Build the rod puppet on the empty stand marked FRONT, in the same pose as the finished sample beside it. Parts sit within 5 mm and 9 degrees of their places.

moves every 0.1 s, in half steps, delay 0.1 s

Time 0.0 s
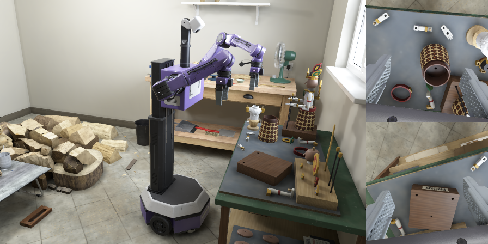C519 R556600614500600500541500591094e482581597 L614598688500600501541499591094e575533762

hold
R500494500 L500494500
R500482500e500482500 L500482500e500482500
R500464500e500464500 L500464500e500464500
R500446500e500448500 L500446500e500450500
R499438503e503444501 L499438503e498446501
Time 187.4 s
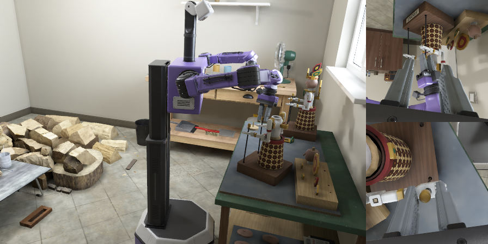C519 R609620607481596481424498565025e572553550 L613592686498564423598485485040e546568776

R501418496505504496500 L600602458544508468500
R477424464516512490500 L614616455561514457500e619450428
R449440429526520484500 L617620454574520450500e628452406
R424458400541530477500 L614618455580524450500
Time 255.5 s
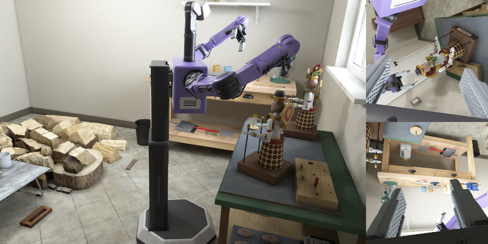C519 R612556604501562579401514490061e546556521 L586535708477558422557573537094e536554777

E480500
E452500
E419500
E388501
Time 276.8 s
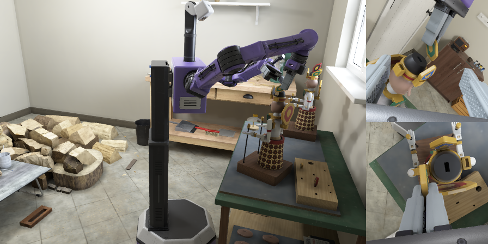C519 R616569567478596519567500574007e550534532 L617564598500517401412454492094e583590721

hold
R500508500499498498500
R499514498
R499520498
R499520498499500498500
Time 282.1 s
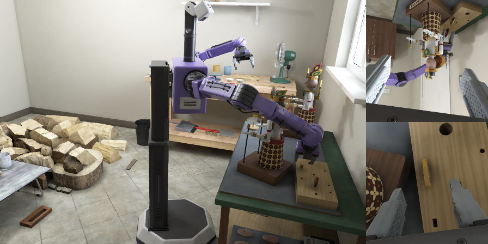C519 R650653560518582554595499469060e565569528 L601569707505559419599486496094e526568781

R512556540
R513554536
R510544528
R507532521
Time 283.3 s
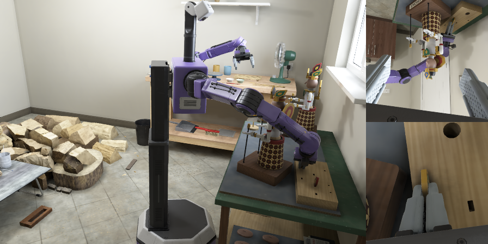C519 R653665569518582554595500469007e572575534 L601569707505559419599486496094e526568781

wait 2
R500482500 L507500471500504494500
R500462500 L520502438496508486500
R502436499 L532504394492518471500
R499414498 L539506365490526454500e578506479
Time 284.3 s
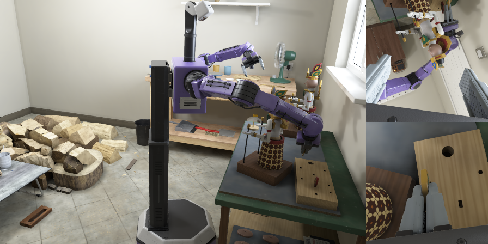C519 R652642569519582553595499469007e566565529 L611571675508548412581446478094e543569776

R485334511 L541500355481532408500
R482336510502502504500 L541502355482528406500
R484356509502518516500 L544502352482524406500e591558412
R483380507506536530500 L544502345483520407500e587564401
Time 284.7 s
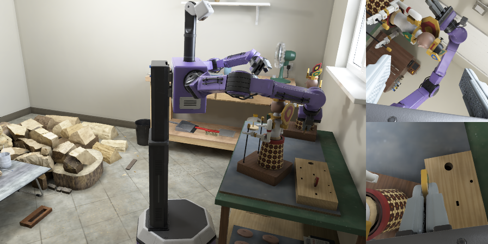C519 R650613570518582553595500468007e559556526 L618571649511533406536411473094e560576766

R488408507508554546500 L546504345487516417500e583556387
R490426506511566554500 L546504349488510429500e572548381
R489440505509572559500 L538504372491506447500
R489448505509574559500 L528504402494502466500
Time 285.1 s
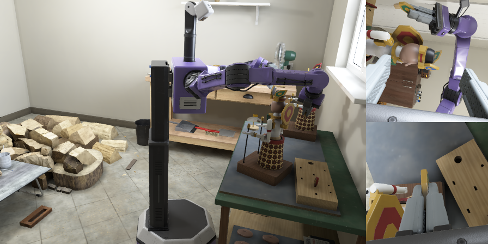C519 R647597571513584553576526440007e557549528 L625572623513519403488403479094e574585747

R489454505507576560500 L515502442
R489458505505576559500
R492460506503576559500 L502500495
R492460506500576558500 L503500501
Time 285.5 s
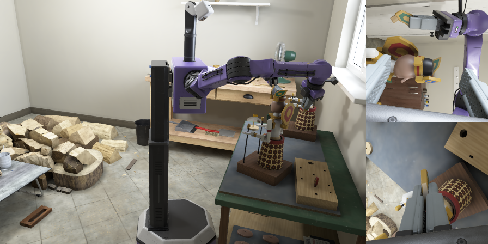C519 R646590572508585552535546419007e558543531 L628572613514516402477404481094e579587736

R491462504500576558500
R490464502498578557500
R490466502498578557500e509466531
R491466504495578556500
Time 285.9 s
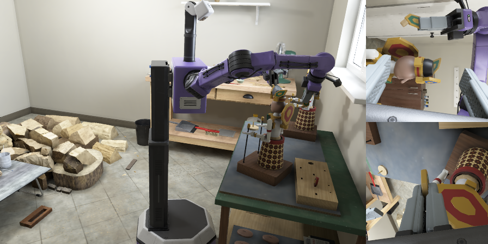C519 R644583572500587550471548417007e560538536 L628572613515516402477404481094e579587736

R491468504493578557500
R492468506491578556500
R491468504491578556500
R491468504490578554500
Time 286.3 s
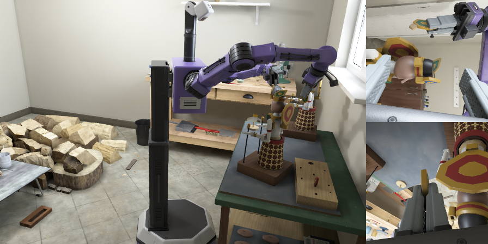C519 R643577573494588548424527441007e562532541 L628572613515516402477404481094e579587736

R490468502488578555500
R490470502485578554500
R489470505485578554500
R490470506483580553500
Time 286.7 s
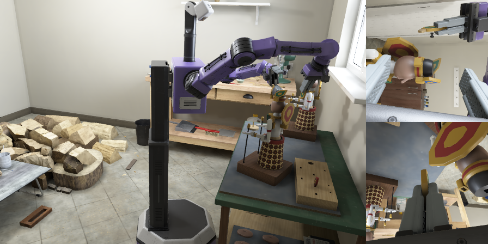C519 R641572573487588546402495483007e564528547 L628572613515516402477404481094e579587736

R489468505483580553500
R489468505480578552500
R489468505478578552500e513480547
R487468505478578550500
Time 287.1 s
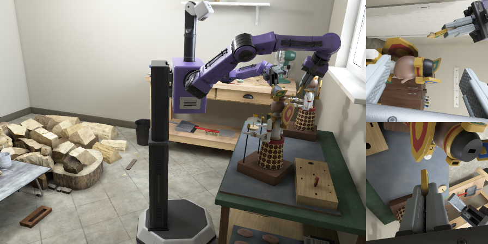C519 R639566574481588544412465532007e565525553 L628572613515516402477404481094e579587736

R487468505476578551500
R485468506475578549500
R483468507473578550500
R482468508471578549500
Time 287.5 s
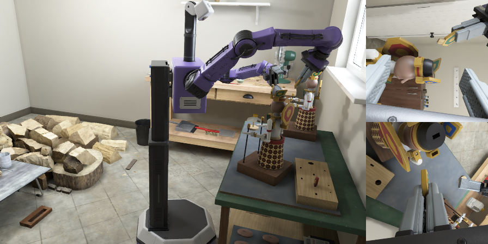C519 R637560575475587542451451572007e567522561 L628572613515516402478404481094e579587736

R479468511470578547500
R476472514468578548500
R470482517467576546500
R468496518465576547500
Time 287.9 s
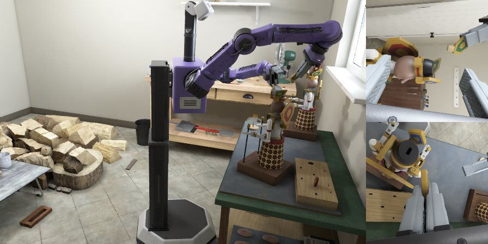C519 R633555577469587539504460592007e568519567 L628572613515516402478404481094e579587736

R468516516465576545500e490478554
R471534514466574542500
R480548510469562535500
R487556505475548528500
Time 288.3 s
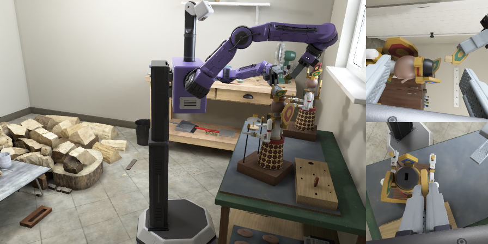C519 R628558580463585537552487584007e566516576 L628572613515516402477404481094e579587736

R494554502485528517500
R497546499492514508500
R500530500
hold
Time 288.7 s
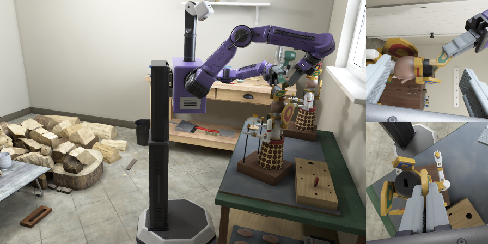C519 R627567580460585536567500575007e568516583 L628572613515516402478404481094e579587736

hold
hold
hold
R500508500503500501500
R500516500
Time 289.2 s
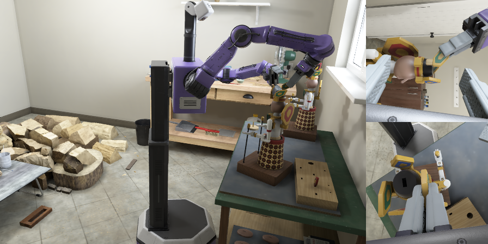C519 R627568580461585535567500574007e568516584 L628572613515516402477404481094e579587736

R498522501
R500522500
hold
R500508500
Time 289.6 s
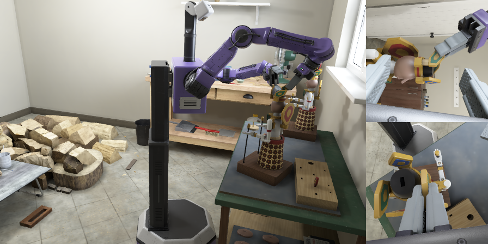C519 R627571580460584536567500574007e569516585 L628572613515516402478404481094e579587736

hold
hold
hold
R500504500
R498508501
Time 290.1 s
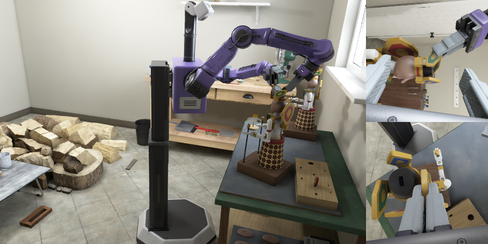C519 R627573580460584536567500574007e569517585 L628572613515516402477404481094e579587736

R498512501
R500512500
hold
R500504500500498500510
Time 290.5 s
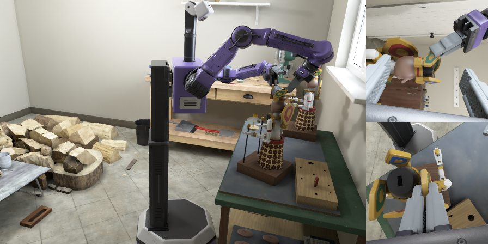C519 R627574580460584536567500574007e569517585 L628572613515516402477404481094e579587736

R500502500500498500508
hold
hold
hold
